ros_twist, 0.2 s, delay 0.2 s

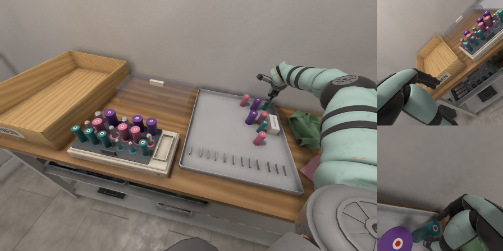R 521 -727 872, 0 0 -100, 23 -97 0, 22, tips 13 16 105, 13 64 105, 5 37 62. L 439 430 1095, 0 0 -100, -87 50 0, 81, tips 13 10 103, 18 -89 104, 3 -90 105. Base. Head -27 37. Camera 176 -40 1299, 58 -36 -73, -44 -89 9

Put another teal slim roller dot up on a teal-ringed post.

right_twist: {linear: {x: 0.002, y: -0.001, z: -0.003}, angular: {x: 0.00, y: 0.00, z: 0.00}}
right_gripper: {position: 0.022}
right_thumb: {thumb_x: 0.000, thumb_y: 0.000, thumb_z: 0.000}
right_index: {index_x: 0.000, index_y: 0.000, index_z: 0.000}
right_middle: {middle_x: 0.000, middle_y: 0.000, middle_z: 0.000}
left_twist: {linear: {x: 0.000, y: 0.000, z: 0.000}, angular: {x: 0.00, y: 0.00, z: 0.00}}
left_gripper: {position: 0.081}
left_thumb: {thumb_x: 0.000, thumb_y: 0.000, thumb_z: 0.000}
left_index: {index_x: 0.000, index_y: 0.000, index_z: 0.000}
left_middle: {middle_x: 0.000, middle_y: 0.000, middle_z: 0.000}
cmd_vel: {linear: {x: 0.000, y: 0.000}, angular: {z: 0.00}}
head: {pan: 0.00, tilt: 0.00}
